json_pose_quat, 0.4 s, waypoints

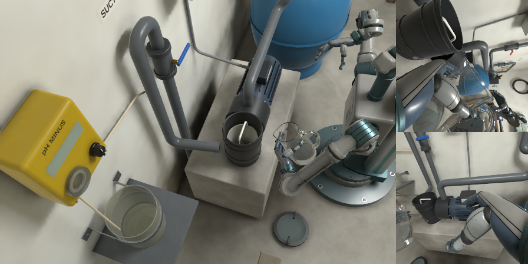R 272 -86 781, 22 69 -69, 97 -26 6, 93, tips 15 -10 122, 21 103 119, 4 105 123, -13 105 119, -28 101 98. L 377 286 691, -32 -91 27, -80 41 44, 93, tips 12 8 122, 20 -101 120, 3 -99 123, -14 -104 118, -29 -105 96. Camera 412 1046 1975, 24 -47 -85, -95 -28 -12
{"right": {"position": [0.272, -0.086, 0.781], "rotation": [0.221, -0.721, -0.569, -0.329], "gripper": 0.093, "thumb": [0.015, -0.010, 0.122], "index": [0.021, 0.103, 0.119], "middle": [0.004, 0.105, 0.123], "ring": [-0.013, 0.105, 0.119], "little": [-0.028, 0.101, 0.098]}, "left": {"position": [0.377, 0.286, 0.691], "rotation": [0.740, 0.456, -0.397, 0.294], "gripper": 0.093, "thumb": [0.012, 0.008, 0.122], "index": [0.020, -0.101, 0.120], "middle": [0.003, -0.099, 0.123], "ring": [-0.014, -0.104, 0.118], "little": [-0.029, -0.105, 0.096]}}

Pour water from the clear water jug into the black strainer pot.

{"right": {"position": [0.272, -0.087, 0.782]}, "left": {"position": [0.425, 0.271, 0.742], "rotation": [0.797, 0.480, -0.282, 0.235], "gripper": 0.079, "thumb": [0.026, -0.032, 0.122], "index": [0.021, -0.089, 0.123], "middle": [0.004, -0.088, 0.123], "ring": [-0.014, -0.098, 0.120], "little": [-0.029, -0.102, 0.098]}}
